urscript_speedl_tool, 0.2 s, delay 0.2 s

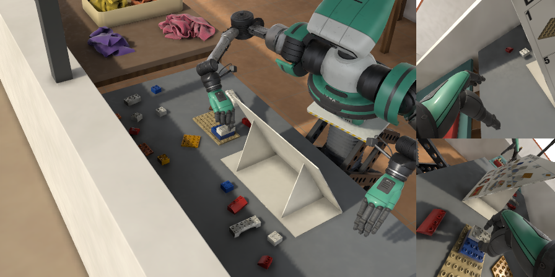R 71 1130 1479, 2 100 -4, 51 -5 -86, 16, tips 14 27 124, 15 73 126, 6 43 71, -10 41 63, -21 39 58. L 454 1041 943, 0 100 -1, 72 0 70, 96, tips 15 12 123, 21 -106 124, 4 -106 125, -13 -107 122, -28 -104 102. Base. Camera 1189, 0 63 78, 100 0 0

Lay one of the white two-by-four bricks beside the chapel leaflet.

speedl(in_tool([0.000, 0.000, 0.000, 0.00, 0.00, 0.00]), a=5) # right
rq_move(239) # right
set_thumb([-0.003, 0.006, 0.001]) # right
set_index([0.001, -0.026, -0.003]) # right
set_middle([0.000, 0.000, 0.000]) # right
set_ring([0.000, 0.000, 0.000]) # right
set_little([0.000, 0.000, 0.000]) # right
speedl(in_tool([0.000, 0.000, 0.000, 0.00, 0.00, 0.00]), a=5) # left
rq_move(0) # left
set_thumb([0.000, 0.000, 0.000]) # left
set_index([0.000, 0.000, 0.000]) # left
set_middle([0.000, 0.000, 0.000]) # left
set_ring([0.000, 0.000, 0.000]) # left
set_little([0.000, 0.000, 0.000]) # left
set_base([0.000, 0.000, 0.00])
